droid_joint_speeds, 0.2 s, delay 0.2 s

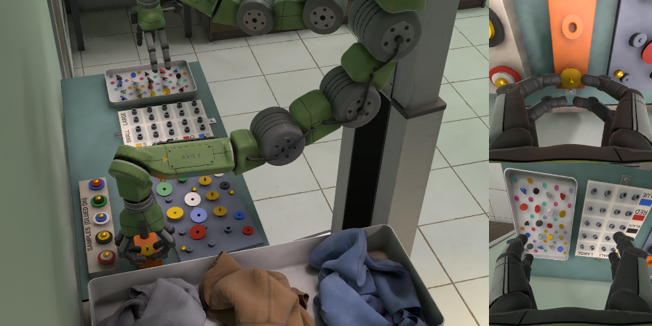R joints 35 -29 96 46 118 151 -7, 395 -418 164, 0 0 -100, 0 100 0, 126, tips 18 -74 147, 18 74 147, -18 74 147, -18 -74 147. L joints -5 20 35 42 38 -121 37, 596 172 23, -3 7 -100, -99 15 4, 25, tips 18 21 131, 18 -20 131, -18 -12 128, -18 12 128. Torso joints 718. Base. Camera 803 1208 1174, -30 -70 -65, -92 38 0

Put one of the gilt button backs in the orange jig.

[0.00, 0.00, 0.00, 0.00, 0.00, 0.00, 0.00, 0.00, 0.000, 0.000, 0.000, 0.000, 0.000, 0.000, 0.000, 0.000, 0.000, 0.000, 0.000, 0.000, 0.00, 0.00, 0.00, 0.00, 0.00, 0.00, 0.00, 0.74, 0.000, 0.009, 0.000, 0.000, -0.013, -0.001, 0.000, -0.017, 0.000, 0.000, 0.017, 0.000, 0.000, 0.000, 0.000, 0.00]
